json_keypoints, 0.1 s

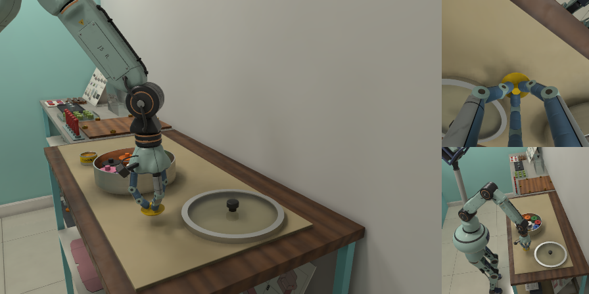R 434 -251 61, 1 0 -100, 0 100 0, 10, tips 0 -12 146, 12 7 146, -12 7 146. Base. Camera 168 -977 444, 51 81 -30, 85 -53 1
{"arm": {"points": [433.0, -251.1, 181.4, 434.4, -266.5, 61.5, 434.4, -236.3, 61.4], "thumb": [0.0, -12.0, 146.1], "index": [11.9, 7.2, 146.2], "middle": [-11.6, 6.7, 146.2]}, "base": [0.0, 0.0, 0.000]}

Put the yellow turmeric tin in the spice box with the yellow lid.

{"arm": {"points": [430.5, -215.3, 207.4, 431.5, -225.4, 87.5, 431.6, -205.4, 87.4], "thumb": [0.0, 0.5, 139.7], "index": [-4.0, -2.6, 136.8], "middle": [3.7, -2.3, 136.9]}, "base": [0.0, 0.1, 0.000]}
